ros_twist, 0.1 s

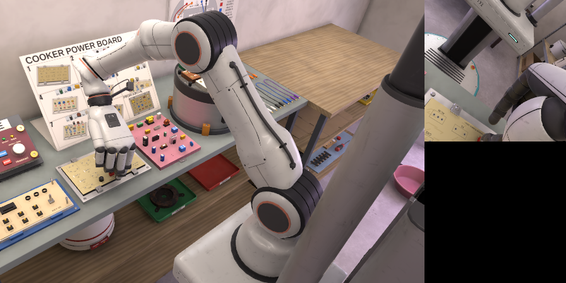R 524 121 39, -3 17 -98, -100 6 4, 6, tips 21 47 177, 22 86 179, 9 62 105, -14 57 93, -30 55 84. Base. Camera -111 488 780, 49 -60 -64, -69 -71 15

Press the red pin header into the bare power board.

twist: {linear: {x: -0.004, y: 0.001, z: -0.024}, angular: {x: 0.00, y: 0.00, z: 0.00}}
gripper: {position: 0.006}
thumb: {thumb_x: 0.000, thumb_y: 0.000, thumb_z: 0.000}
index: {index_x: 0.000, index_y: 0.000, index_z: 0.000}
middle: {middle_x: 0.000, middle_y: 0.000, middle_z: 0.000}
ring: {ring_x: 0.000, ring_y: 0.000, ring_z: 0.000}
little: {little_x: 0.000, little_y: 0.000, little_z: 0.000}
cmd_vel: {linear: {x: 0.000, y: 0.000}, angular: {z: 0.00}}
